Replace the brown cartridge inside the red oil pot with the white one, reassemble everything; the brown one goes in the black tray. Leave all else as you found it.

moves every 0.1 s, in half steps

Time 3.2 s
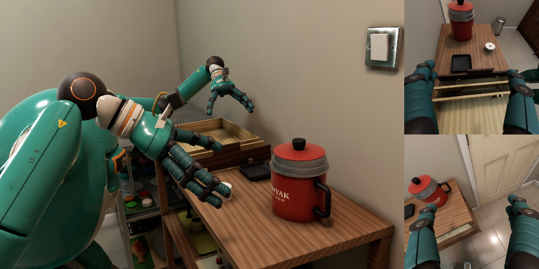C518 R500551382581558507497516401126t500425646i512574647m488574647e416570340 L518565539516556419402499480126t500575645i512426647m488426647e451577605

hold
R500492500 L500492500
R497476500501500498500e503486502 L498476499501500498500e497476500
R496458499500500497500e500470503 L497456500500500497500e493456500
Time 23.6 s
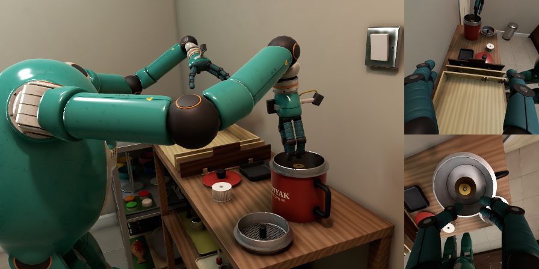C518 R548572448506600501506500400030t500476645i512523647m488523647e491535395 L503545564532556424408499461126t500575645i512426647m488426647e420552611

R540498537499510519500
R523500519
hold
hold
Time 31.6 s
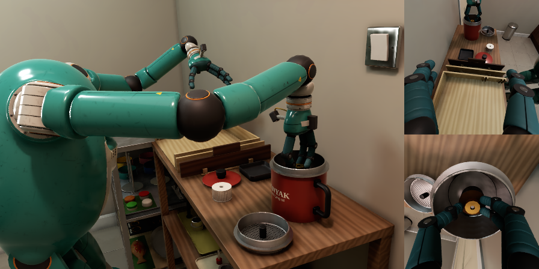C518 R552583451500600500580500560029t500477645i512523647m488523647e494534404 L503545564532556424408499461126t500575645i512426647m488426647e420552611

R499498502500612500500
R499500502500612500500
R500500503500612500500
R500500503501610498500e500502500
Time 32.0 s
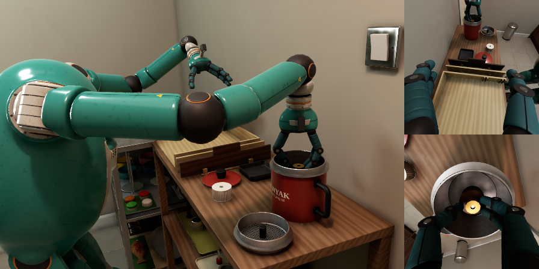C518 R552583451500600500598500481029t500477645i512523647m488523647e494536405 L503545564532556424408499461126t500575645i512426647m488426647e420552611

R500502503500610500500
R500500500500612500500
R502500501500612500500
R502500501501612498500
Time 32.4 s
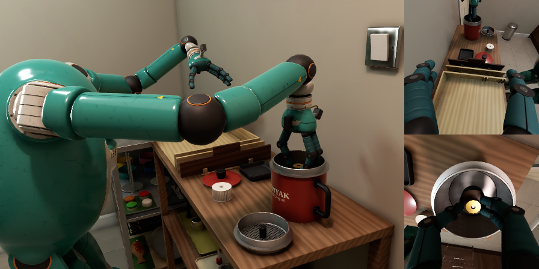C518 R552583452500600500552500414029t500477645i512523647m488523647e495537405 L503545564532556424408499461126t500575645i512426647m488426647e420552611

R502502501501612498500e500502500
R502500501500610500500
R503498500500586500500
R500500500500542500500
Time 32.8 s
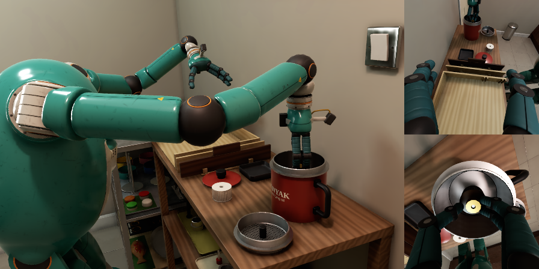C518 R552583452500600500485500401029t500477645i512523647m488523647e495537406 L503545564532556424408499461126t500575645i512426647m488426647e420552611

hold
R500500500
hold
Rt500504501i500495500m500495500
hold
Rt500504500i500494500m500494500
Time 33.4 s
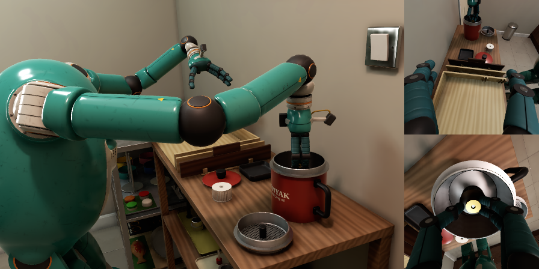C518 R552583452500600500484500401024t500479646i512521647m488520647e495538406 L503545564532556424408499461126t500575645i512426647m488426647e420552611

Rt500506500i500499500m500494500
Rt500503500m500499500
Rt500508497i500494498m500495498
Rt500514494i500487496m500489496
Rt500516492i500485494m500486494
Rt500517493i500485495m500485495
R500502500
